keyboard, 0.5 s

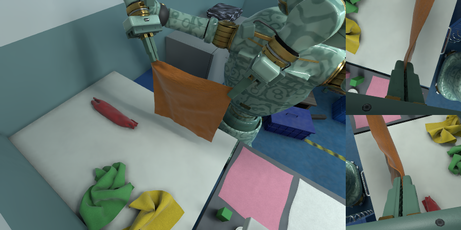R -51 298 463, 33 77 -55, -69 -20 -70, 2. L 176 296 307, -39 92 3, 51 19 84, 2. Base. Camera 1405, 3 79 61, 100 -4 0

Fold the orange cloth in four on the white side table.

R> a13 f34 s31 i1 j1 L> a10 f35 s33
